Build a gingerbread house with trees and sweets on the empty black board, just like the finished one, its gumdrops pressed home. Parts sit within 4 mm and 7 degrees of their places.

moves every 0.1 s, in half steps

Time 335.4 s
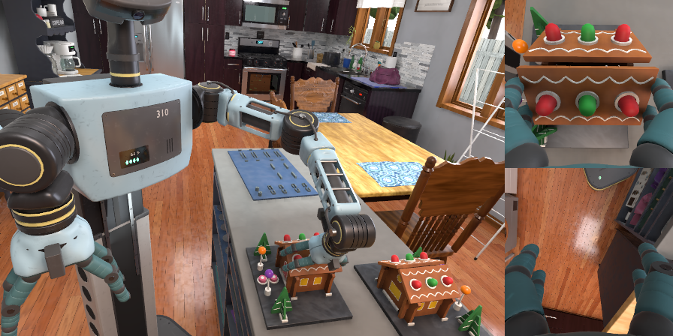C526 R445587323500600500585500552112t519434631i519566631m481566631r481434631e369537315 L551631400490582556598500518112t518576625i519422623m481422623r481576625e537560439

L498510510
L498510510
L498510510
hold
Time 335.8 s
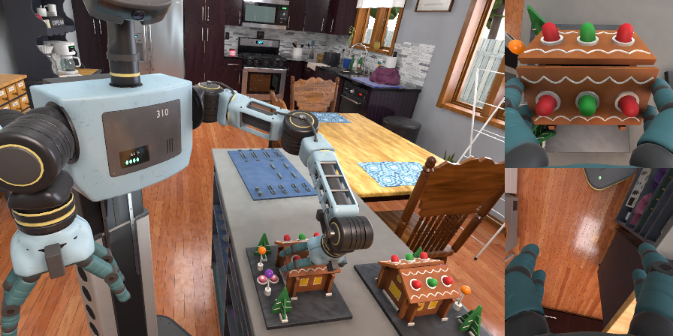C526 R445587323500600500585500552112t519434631i519566631m481566631r481434631e369537315 L551633402490582556598500518112t518576625i519422623m481422623r481576625e537561440

L498504506
L499498502
hold
hold
hold
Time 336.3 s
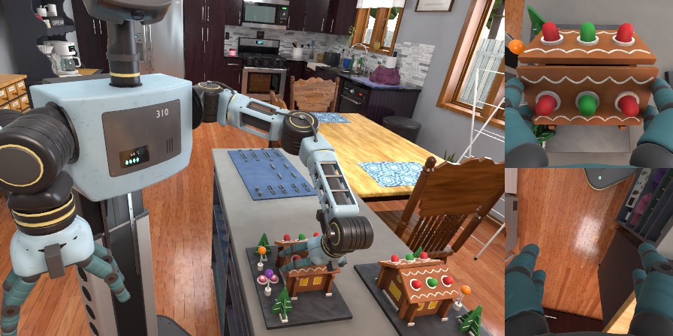C526 R445587323500600500585500552112t519434631i519566631m481566631r481434631e369537315 L551633402489582556598500518112t518576625i519422623m481422623r481576625e537561440

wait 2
Lt500492504i500512506m500511506r500490505
L499498502t500499500i500501500m500501500r500499500
Lt500502499i500498499m500498499r500502499
Lt500504498i500496498m500496498r500504498
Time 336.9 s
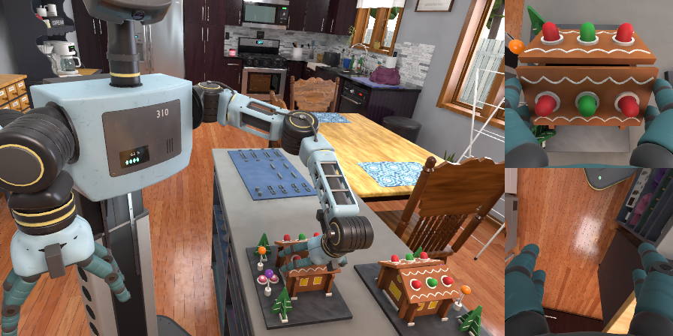C526 R445587323500600500585500552112t519434631i519566631m481566631r481434631e369537315 L551633401490582556598500518112t518577624i519419622m481419622r481578623e537561440

Lt500505498i500495498m500496498r500505498
Lt500505497i500497498r500505497
Lt500504497r500504497
Lt500503498i500499499m500498499r500503498
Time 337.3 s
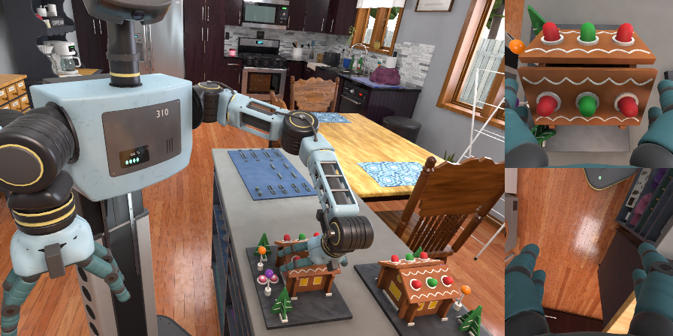C526 R445587323500600500585500552112t519434631i519566631m481566631r481434631e369537315 L551633401490582556598500518112t518584620i519416620m481416620r481583620e537561440

hold
Lt500502499m500499499r500502499
L499490497
L502474486
L504454476
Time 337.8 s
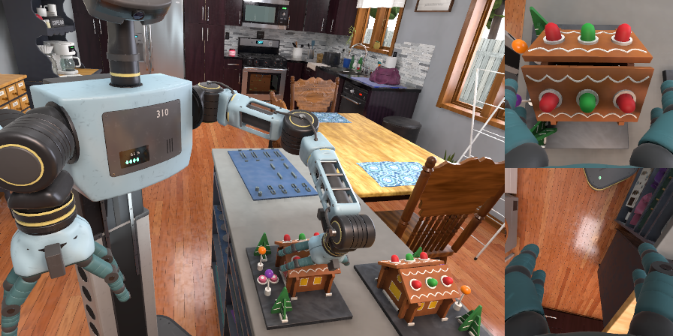C526 R445587323500600500585500552112t519434631i519566631m481566631r481434631e369537315 L551631400489582556598500518112t518585619i519416620m481415619r481585619e537560440

L505440469
L502424479496498498500e498456488
Re503498499 L497408497491496496500e509428515
L488414532483490493500e527414564
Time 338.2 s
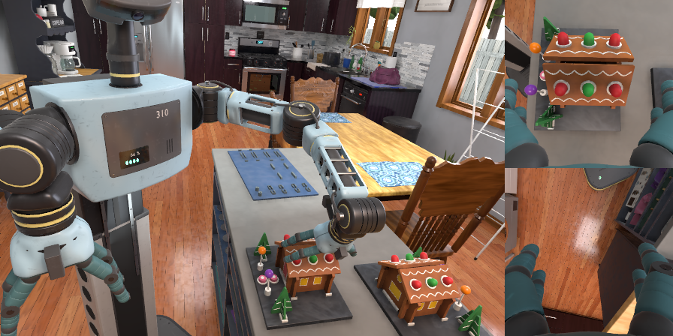C526 R445587322500600500585500552112t519434631i519566631m481566631r481434631e369537315 L551618396490584553598499519112t518585619i519416620m481415619r481585619e537553438

L475436572475484491500
L465460605469478491500
L459474620464476489500
L457480625462474488500
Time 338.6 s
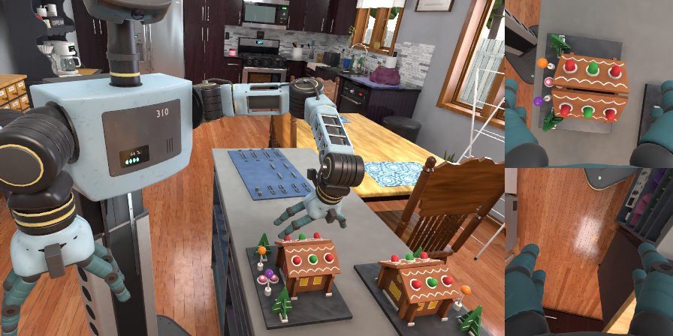C526 R445587323500600500585500552112t519434631i519566631m481566631r481434631e369538315 L546611412492593536595496530112t518585619i519416620m481415619r481585619e542543462

L455482624462474488500
L454482622464474489500
L454482620464474489500
L458484611467476490500
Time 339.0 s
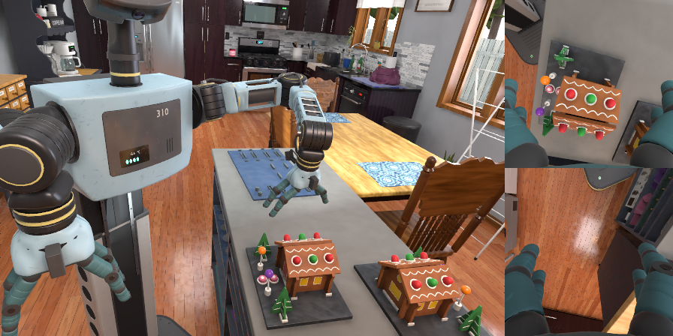C526 R445587323500600500585500552112t519434631i519566631m481566631r481434631e369538315 L540608431496599515590497544112t518585619i519416620m481415619r481585619e537544495

L462488597471480492500
L469492576477484492500
L477494553485490495500
L486496533491492496500
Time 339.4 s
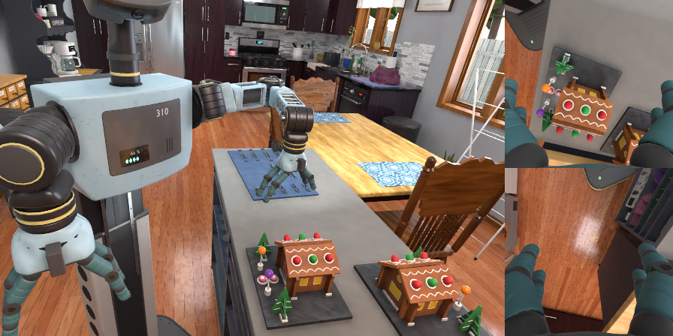C526 R445587323500600500585500552112t519434631i519566631m481566631r481434631e369537315 L535607442500600501585500552112t518585619i519416620m481415619r481585619e523552516

L493498517496496498500
hold
hold
hold
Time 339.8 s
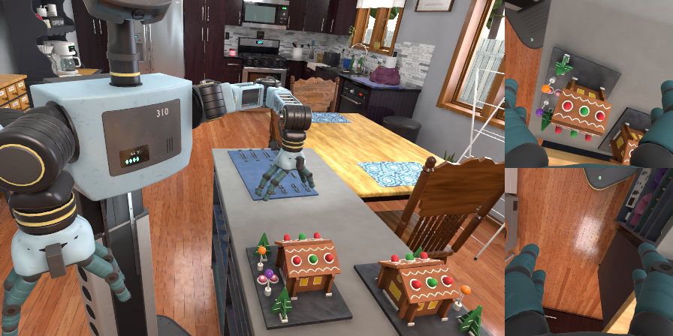C526 R445587323500600500585500552112t519434631i519566631m481566631r481434631e369537315 L535607444500600500585500553112t518585619i519416620m481415619r481585619e520553519

hold
hold
hold
hold
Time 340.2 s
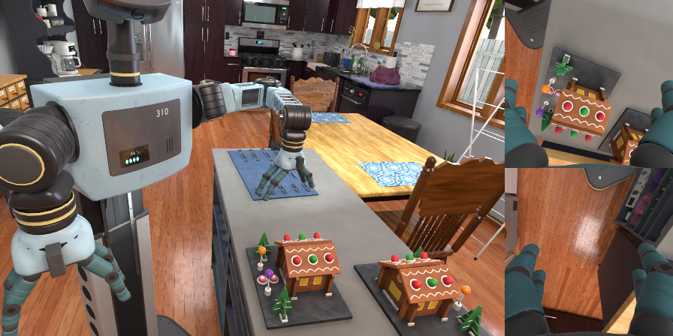C526 R445587323500600500585500552112t519434631i519566631m481566631r481434631e369537315 L535607444500600500585500553112t518585619i519416620m481415619r481585619e520553519

hold
hold
hold
hold
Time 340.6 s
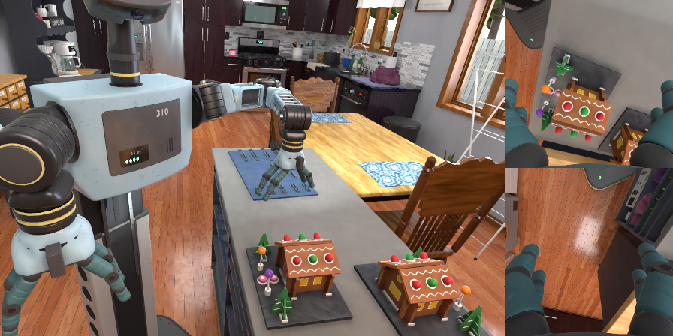C526 R445587323500600500585500552112t519434631i519566631m481566631r481434631e369537315 L535607444500600500585500553112t518585619i519416620m481415619r481585619e520553519

done
